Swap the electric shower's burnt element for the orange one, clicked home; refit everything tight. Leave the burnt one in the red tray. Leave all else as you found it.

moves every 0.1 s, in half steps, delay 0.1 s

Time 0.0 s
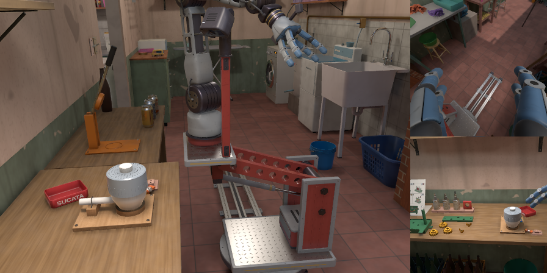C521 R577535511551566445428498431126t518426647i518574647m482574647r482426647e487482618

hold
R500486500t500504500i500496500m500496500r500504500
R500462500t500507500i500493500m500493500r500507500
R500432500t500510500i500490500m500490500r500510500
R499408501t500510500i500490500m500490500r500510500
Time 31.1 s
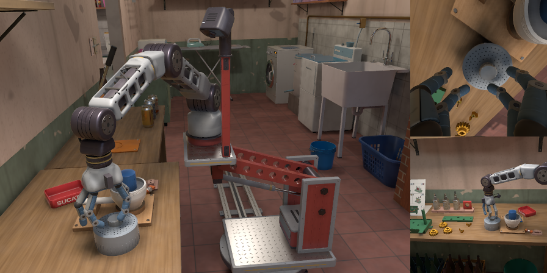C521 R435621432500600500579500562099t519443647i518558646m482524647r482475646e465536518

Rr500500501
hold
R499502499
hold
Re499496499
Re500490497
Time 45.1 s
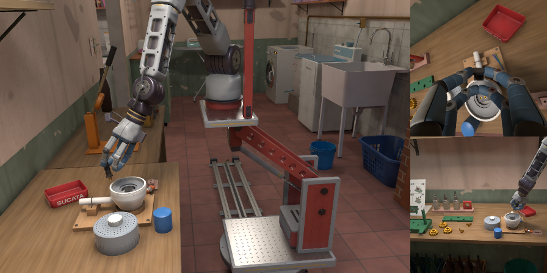C521 R423608481460587471523541589015t519485647i518516646m482505643r482495643e476475542

R411526532465528443500i500470485m500482490r500518490
R415528531470526443500
R415530531477524442500
R411532532482522441500
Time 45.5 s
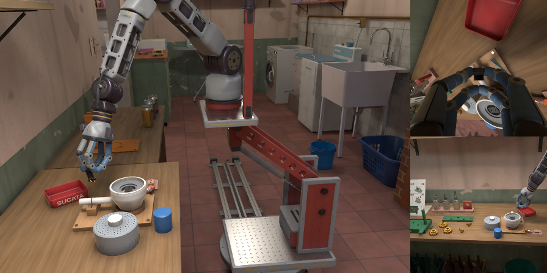C521 R406614487489589456556542571015t519485647i518516647m482505643r482495643e455483551

R408536532489518440500
R405538532494516440500
R412536531501512448500
R422532527508508458500
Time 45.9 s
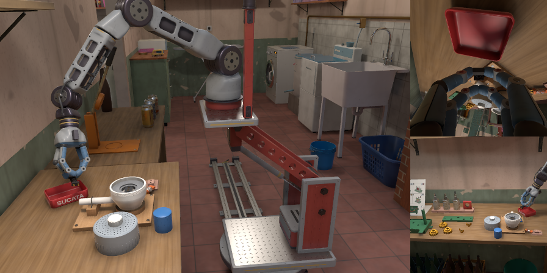C521 R387621493520586452577517562015t519485647i518516647m482505643r482495643e434504558

R440524520510504469500
R454520515511502479500
R476510509
hold
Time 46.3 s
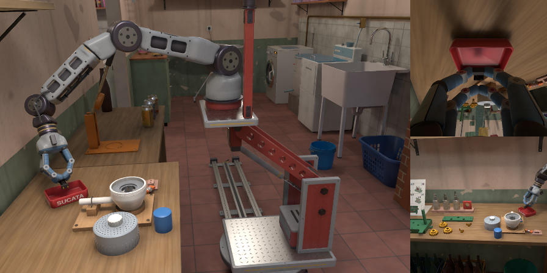C521 R378625497533585458579500561015t519485647i518516647m482505643r482495643e427518560

hold
R500500497500500500500
hold
hold
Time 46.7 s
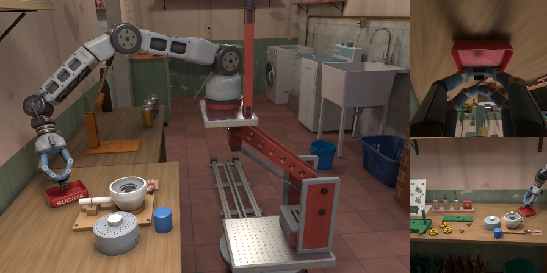C521 R378625497533585458579500561015t519485647i518516647m482505643r482495643e427520560

R514496495500502500500
R524500491500504500500
R522522491
R509550498500502500500
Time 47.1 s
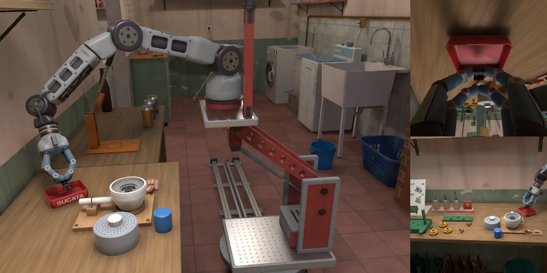C521 R381625496532585457580500560015t519485647i518516647m482505643r482495643e428518559

R503556500
R501548501
R500532500
R500520500
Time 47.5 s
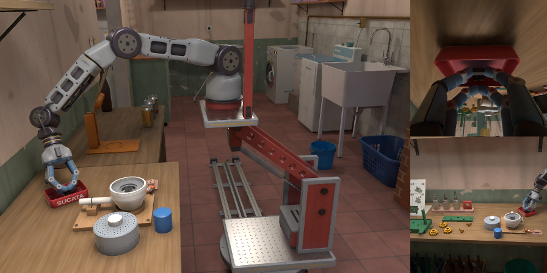C521 R382636496532585457580500559015t519485647i518516647m482505643r482495643e426525558

R500508500
hold
hold
hold
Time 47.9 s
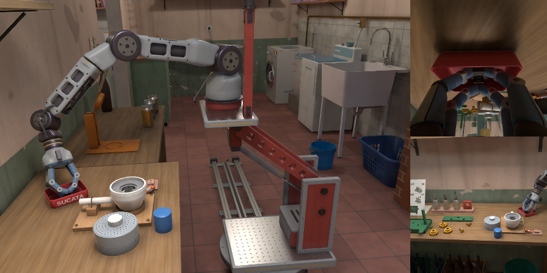C521 R382637496532585457580500559015t519485647i518516647m482505643r482495643e426526558

R500502500t500511496i500484494m500491496r500509496
Rt501500500i500499500m500499500r500501500
R500504500t500499500i500501500m500501500r500499500
hold
R500502500t500500499m500500499r500500499
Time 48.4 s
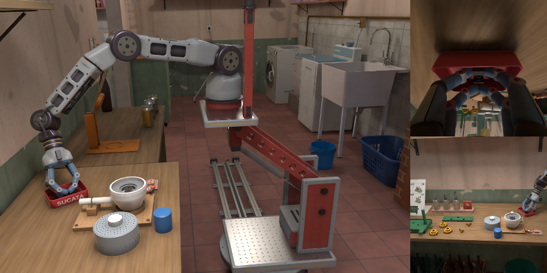C521 R382637496532585457580500559018t519483647i518517647m482507643r482493644e426526558

R500498500t500499500i500501500m500501500r500499500
R500478500t500495500i500505500m500505500r500495500
R503456500t500493500i500507500m500511502r500489502
R506438500500504500500t500495500i500505500m500512503r500488503
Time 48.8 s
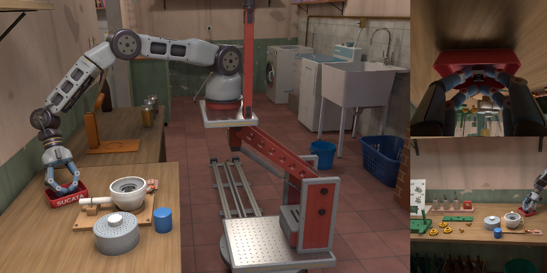C521 R382633496532585457580500559027t519478647i518521647m482511644r482488644e427523558

R516438499497508500500t500499500i500502500m500510503r500490503
R548456502493522498500m500506502
R583480503490534498500i500499500r500497501
R606498507490544498500m500502500r500498500
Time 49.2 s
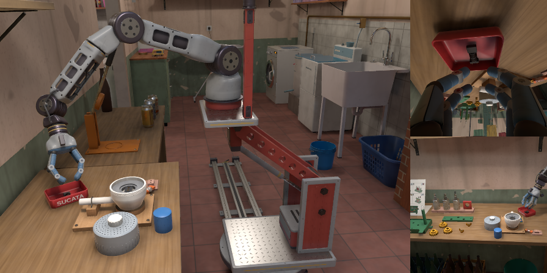C521 R391624496526582449588501547030t519477647i518523647m482521647r482479647e432506560

R612504507490546498500
R609508510489544497500
R599510508490538498500
R589512506492536497500
